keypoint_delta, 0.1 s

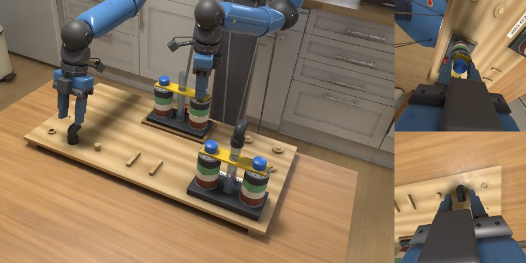R -293 623 853, -11 97 -23, -91 0 42, 43. L 59 562 941, 0 100 0, -15 0 -99, 39. Base. Camera 741, 5 60 80, 100 -8 0

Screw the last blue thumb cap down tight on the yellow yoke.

R500500500500500500500500500 L500500499527501503474501499 B500500500
